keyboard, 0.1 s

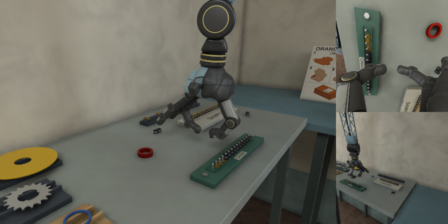R 95 243 589, -5 100 4, -82 -7 57, 24, tips 0 -25 158, 30 123 158, 0 23 160, -30 124 157. Camera 1159, 0 30 95, 100 0 0

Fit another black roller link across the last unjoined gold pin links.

> a18 w20 q2 z3
